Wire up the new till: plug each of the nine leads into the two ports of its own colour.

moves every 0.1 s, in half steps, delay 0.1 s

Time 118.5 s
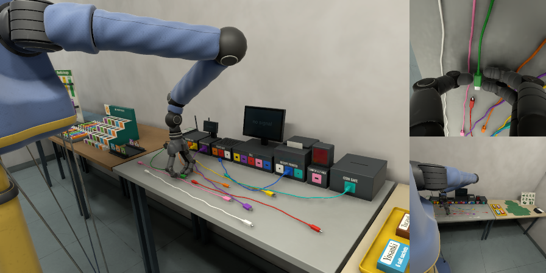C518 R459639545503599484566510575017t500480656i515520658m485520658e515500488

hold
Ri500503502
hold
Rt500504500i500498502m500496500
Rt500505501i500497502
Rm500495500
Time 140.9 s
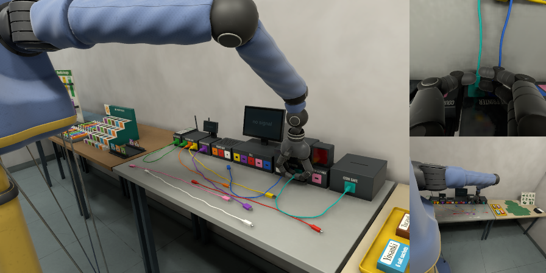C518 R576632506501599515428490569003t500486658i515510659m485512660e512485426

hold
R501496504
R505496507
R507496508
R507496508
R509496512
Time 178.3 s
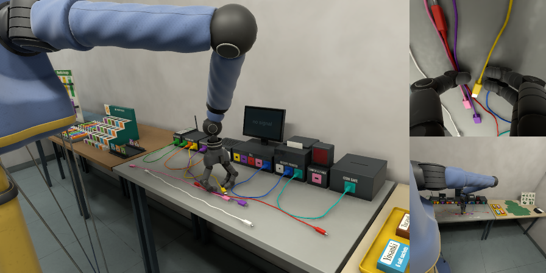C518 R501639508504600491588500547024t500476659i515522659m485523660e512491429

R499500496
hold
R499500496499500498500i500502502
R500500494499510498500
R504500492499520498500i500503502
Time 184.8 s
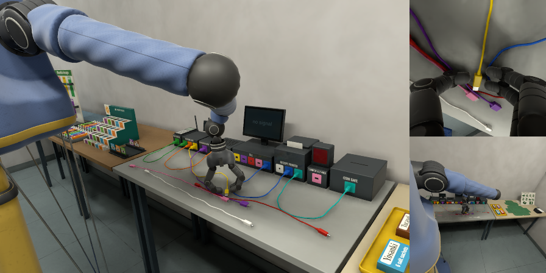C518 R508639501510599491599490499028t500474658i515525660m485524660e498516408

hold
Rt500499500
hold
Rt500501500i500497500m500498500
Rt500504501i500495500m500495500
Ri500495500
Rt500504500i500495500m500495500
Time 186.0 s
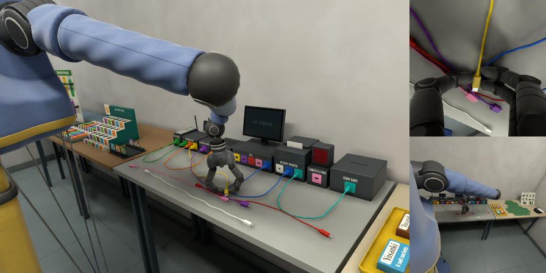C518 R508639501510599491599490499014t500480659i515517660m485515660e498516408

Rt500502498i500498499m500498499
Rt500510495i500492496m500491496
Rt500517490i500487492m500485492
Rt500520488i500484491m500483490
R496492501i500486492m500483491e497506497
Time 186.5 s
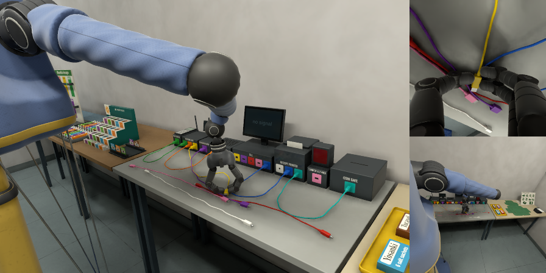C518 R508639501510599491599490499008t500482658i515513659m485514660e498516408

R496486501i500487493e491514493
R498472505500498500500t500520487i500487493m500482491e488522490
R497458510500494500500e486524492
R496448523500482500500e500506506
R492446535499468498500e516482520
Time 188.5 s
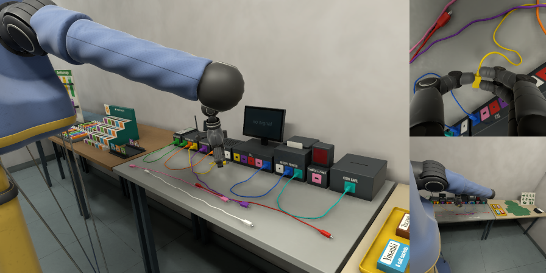C518 R505624538508599511496490599007t500483659i515511658m485514660e502522423

R515504548500434500500
R517510547502438499500e509504535
R519514544502444499500e515492539
R522516543501456497500e512500543
R522520541499468498500
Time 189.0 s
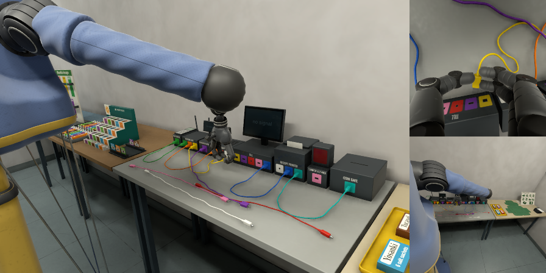C518 R509626550501599513443490582007t500483659i515511658m485514660e505525433

R516518532500482500500
R511512524502490499500
R507504512
hold
hold
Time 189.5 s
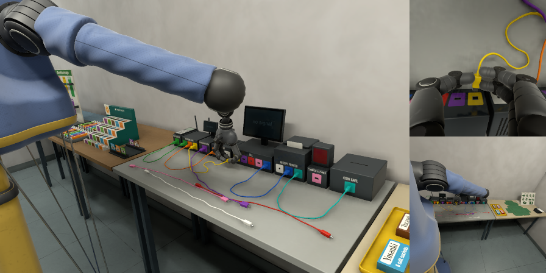C518 R514631558499599513430490571007t500483659i515511658m485514660e505528441

hold
hold
hold
R497496499
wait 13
R504498505495494498500e508492521
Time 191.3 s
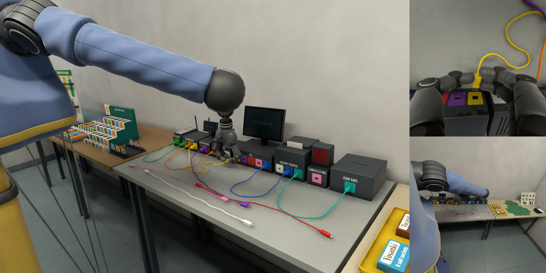C518 R514631558499599514430490571007t500483659i515511658m485514660e505528441

R511498513492488495500e515482539
R518498519491486493500e516480549
R518498519493486492500e515478548
R516498515e512480534
R510496511e508484523
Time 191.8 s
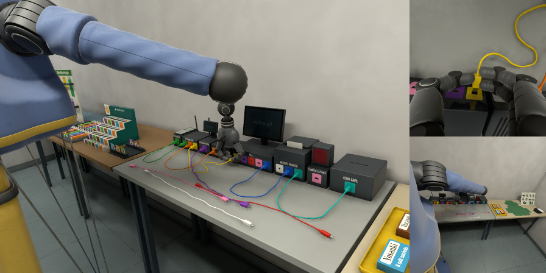C518 R518631562503600507423497564007t500483659i515511658m485514660e508524449

R507496506500500500500e506488515
R504496505e507486512
Re503496508
hold
Rt500521487i500486493m500481490
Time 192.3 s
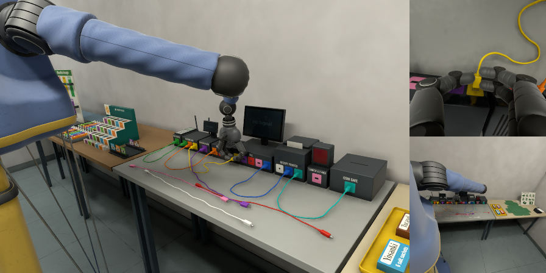C518 R520631563502600507423497564007t500483659i515511658m485514660e510520453

hold
hold
R501496504
R503496508
R505496509t500521486i500485491m500480489
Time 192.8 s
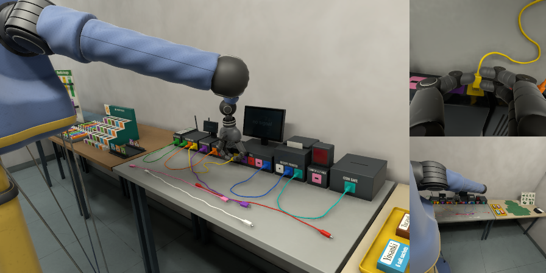C518 R520631563502600507423497564007t500484659i515511659m485514661e510520453

R508494510501500497500
R509494512
R509496514
R509494512500500500500
R505494509499500503500
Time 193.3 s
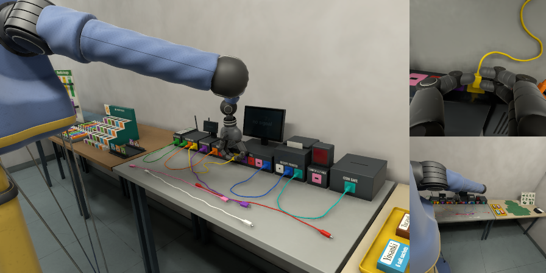C518 R521631564503600507423498564007t500484659i515511659m485514661e510520454

R505494509502502499500
R505496507504502494500
hold
R501494504500500500500
R499494503
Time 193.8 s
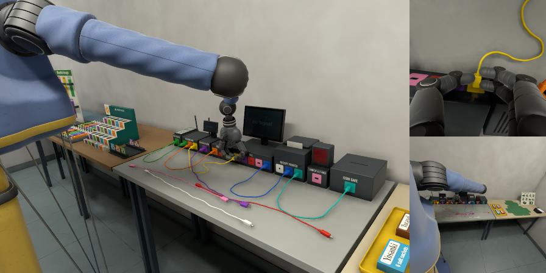C518 R521631564505600508423498564007t500484659i515511659m485514661e510520453

R496494500
R495494498
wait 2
Rt500518488i500487493m500483491
Rt500507493i500498497m500494495
R496494500t500495499i500510500m500507498
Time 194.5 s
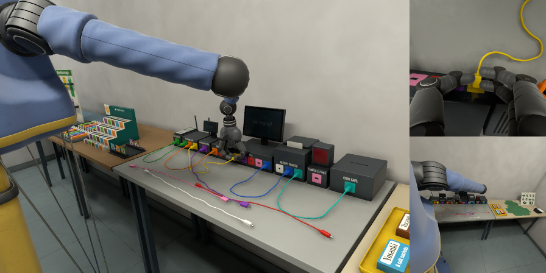C518 R521631564504600508423498564007t500483659i515511659m485514661e510520453

Rt500489501i500514501m500511499
Rt500488502i500514502m500511500
Rt500493500i500507501m500507501
Rt500499499m500502501
hold
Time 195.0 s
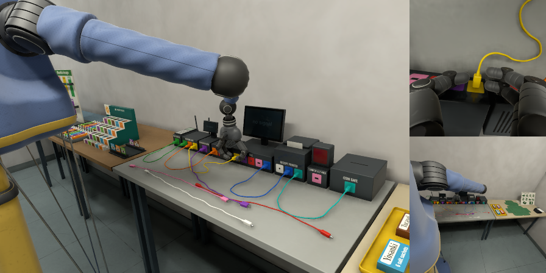C518 R521631564504600508423498564031t500472660i515525660m485526660e510520453

hold
hold
R497492497
R494482496
R490472485500504500500
R485464465500512500500
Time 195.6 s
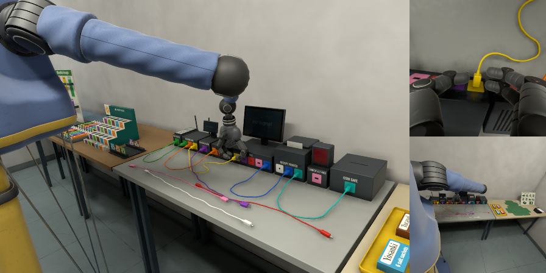C518 R521629564504600508423498564030t500473659i515525660m485526660e510520452

R482466439501524502500
R478472417503538501500
R478480401503552501500
R485484395503560503500
R490488393501562504500e488450409
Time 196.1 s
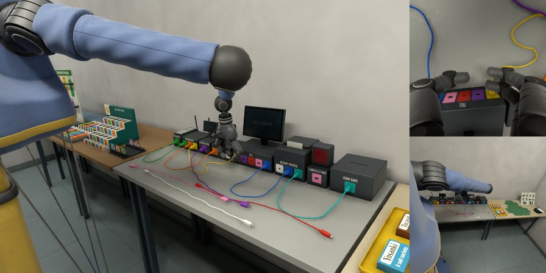C518 R516623545506599508447496585030t500473659i515526660m485526660e509513436

R494492391501562504500
R499492394503562501500
R505494392503564501500
R507496393503564501500
R509500392504562500500
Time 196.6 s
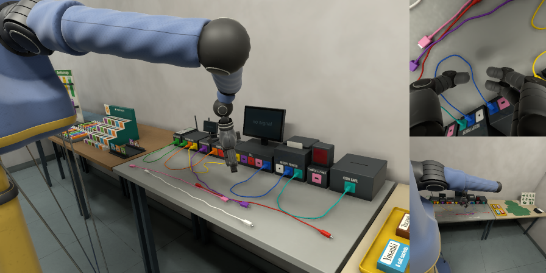C518 R517621517509599507502493600030t500473659i515526660m485526660e505499413

R512502393504562499500
R514504393502562499500
R513508397502560499500
R513514402502552499500
R510520413501538497500
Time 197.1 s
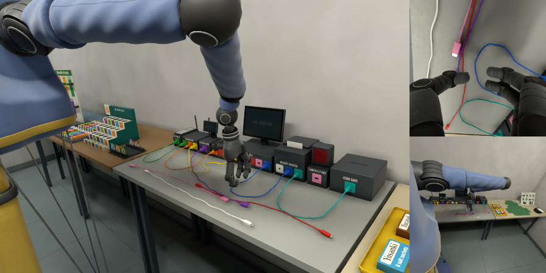C518 R521623489513599503554490584030t500473659i515526660m485526660e499483396

R506524425501522497500
R503522445
R501514463500502500500
R498506482
R497500492
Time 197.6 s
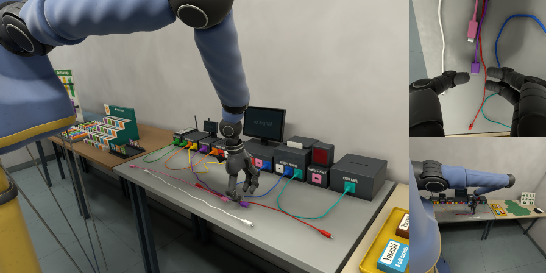C518 R523629474514599502565490575030t500473659i515526660m485526660e495475390

hold
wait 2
R494504502
R491512505
R489522510499498503500
R487530511
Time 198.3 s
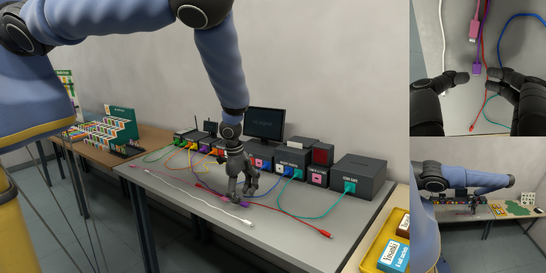C518 R522631474514599502565490575030t500473659i515526660m485526660e496475390

R486532509498498501500
R491526505
R494518502
R496510500
hold
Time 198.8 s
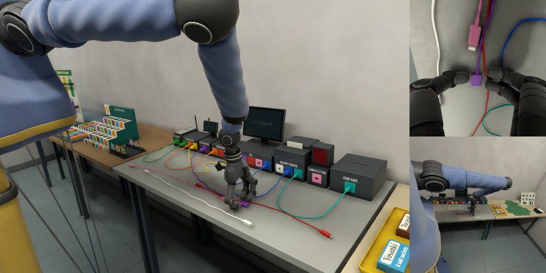C518 R520639476512599501564491576030t500473659i515526660m485526660e497482393

hold
R498498501
hold
Rt500506500i500495500m500495499
hold
Ri500495500m500495500
Rt500503500i500495500m500495500
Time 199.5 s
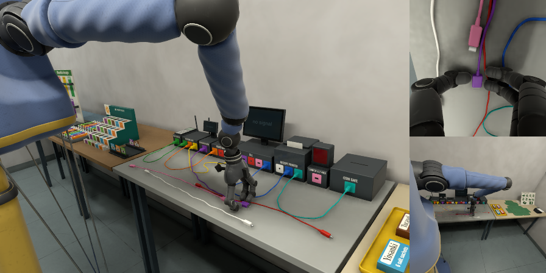C518 R520639476512599501564491576022t500477658i515522660m485522660e497482393

Ri500495500m500495500
Rt500499500i500495500m500499500
Rt500497500i500495500m500501500
Ri500495500
Ri500495500
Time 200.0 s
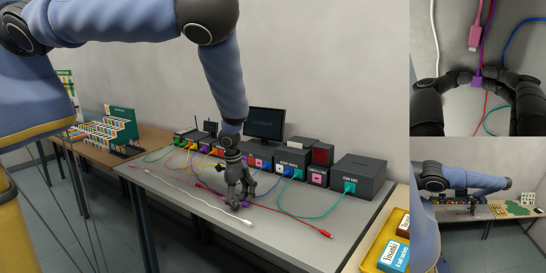C518 R520639476512599501564491576017t500478658i515516660m485519660e497482393

Ri500495500
Ri500495500
Ri500495500
Ri500498500
Rt500509497i500495497m500493497
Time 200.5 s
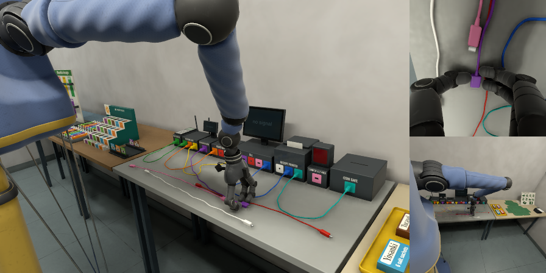C518 R520639476512599501564491576017t500476659i515511660m485520660e497482393

Rt500517492i500489493m500487494
Rt500521488i500484490m500483491
R497494499t500520488i500483490m500484492
R497486499t500520488
R497474503t500521488
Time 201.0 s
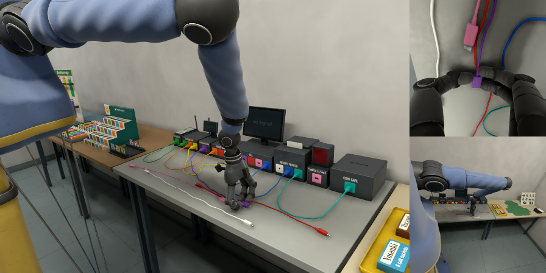C518 R520639476512599501564491576010t500480658i515509659m485517659e497482393

R496460512500498500500t500521487m500484492
R493448526500490500500i500483491m500483492
R491442546500480500500
R488448564500466500500
R481460582498452501500
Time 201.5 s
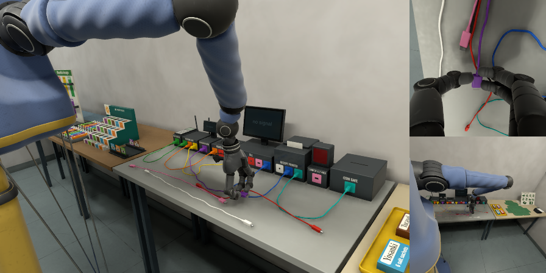C518 R519629481512599502559491580010t500481659i515509660m485517660e497479393

R476472592498440501500t500522486i500482489m500482491
R477482598500436500500
R477490600500434500500
R482492602500434500500e523554556
R489496602500434500500
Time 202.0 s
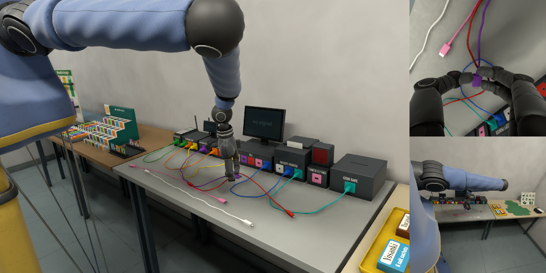C518 R515623505510599507511492599010t500481659i515509661m485517660e501490401

R498498603500434500500t500522486i500480487m500481489
R505502600500434500500
R513504600502434499500
R520510593502440499500
R523518585500448500500
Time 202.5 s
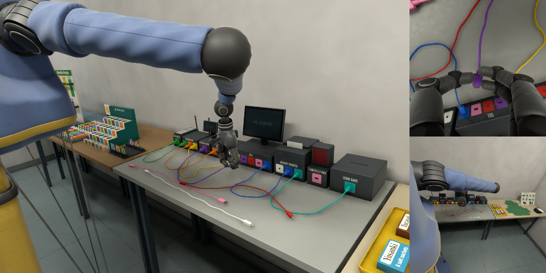C518 R515623531503599512453491588009t500482659i515510663m485517661e506505419

R525522572499462498500
R522524560499478498500
R518518542501490497500e506520545
R512512527t500520488i500483488m500480490
R505504513t500518489i500485490m500482491
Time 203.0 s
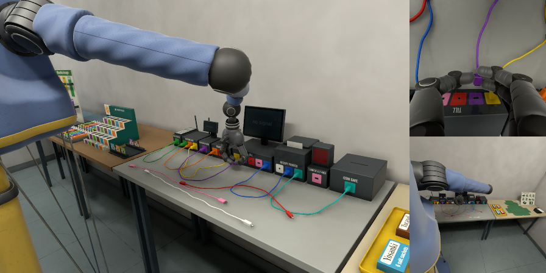C518 R521630549500599512429491570008t500482659i515507662m485518662e509514436

R500500504500500500500t500517490i500486491m500483492
hold
hold
hold
hold
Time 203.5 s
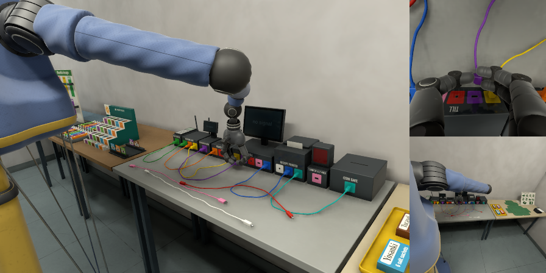C518 R522631551500599512429491570007t500482660i515506661m485517662e509515438

R494490496
R490484491500502500500
R484476474500508500500
R480472456499516498500
R478474434499532498500
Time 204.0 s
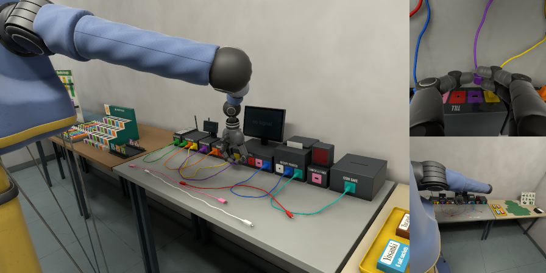C518 R521628549500599512431491572007t500482660i515506661m485517662e509513435

R478480417499546498500t500519488i500486491m500483491
R480486407497558499500t500521486i500485489m500481490
R486488405497564497500t500523485i500483488m500479489
R492490403497566497500t500524484m500478488
R496494401496568500500i500482487
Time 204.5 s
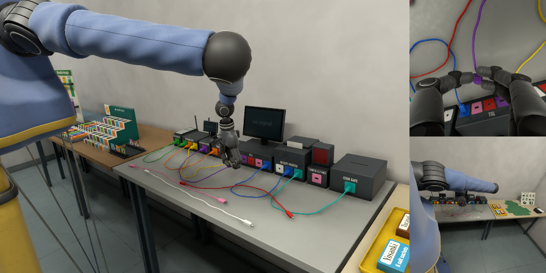C518 R517624528507599509466494594007t500482661i515506661m485517662e506504418

R501496404496568500500
R503498405496566500500
R506500402496566500500
R509502403496566500500
R508510405496564500500
